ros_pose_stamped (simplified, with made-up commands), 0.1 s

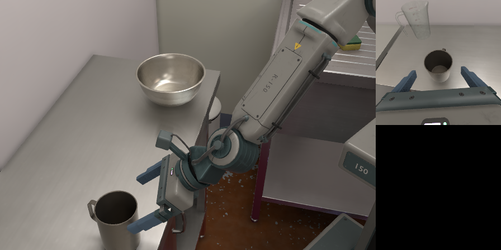R 679 -267 1031, 55 -53 -65, -70 -72 -1, 110. Camera 950 191 1679, -50 -57 -66, -75 66 -1
pose: {position: {x: 0.6787, y: -0.2665, z: 1.0306}, orientation: {x: 0.840, y: -0.344, z: 0.390, w: 0.156}}
gripper: {position: 0.1100}

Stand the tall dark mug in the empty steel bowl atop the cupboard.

pose: {position: {x: 0.7006, y: -0.2887, z: 1.0075}, orientation: {x: 0.841, y: -0.340, z: 0.391, w: 0.155}}
gripper: {position: 0.1070}
